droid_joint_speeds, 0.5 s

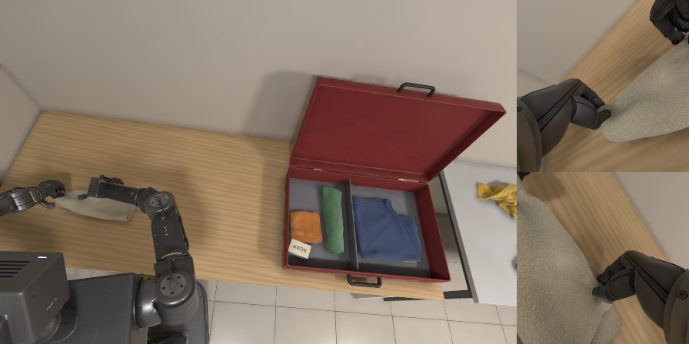R joints 63 -6 -96 55 44 -62 68, 538 110 817, -21 -2 -98, 97 11 -21, 2, tips 13 29 106, 18 44 106, 4 44 106, -11 42 102, -23 48 92. L joints 84 57 -124 94 38 -24 65, 541 300 847, 0 0 -100, -98 21 0, 0, tips 15 -38 101, 13 -51 105, 3 -48 105, -11 -44 102, -23 -45 92. Torso joints 786. Base. Camera 37 -314 1965, 43 -17 -89, -14 -98 12

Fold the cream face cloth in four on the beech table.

[0.01, 0.00, 0.01, 0.01, 0.00, -0.01, 0.00, 1.00, 0.008, 0.062, -0.036, -0.005, -0.032, -0.019, 0.002, -0.020, -0.011, 0.000, -0.002, 0.001, 0.000, -0.012, 0.000, 0.00, 0.00, 0.00, 0.00, 0.00, 0.00, 0.00, 1.00, 0.000, 0.000, 0.000, 0.000, 0.000, 0.000, 0.000, 0.000, 0.000, 0.000, 0.000, 0.000, 0.000, 0.000, 0.000, 0.000, 0.000, 0.000, 0.000]
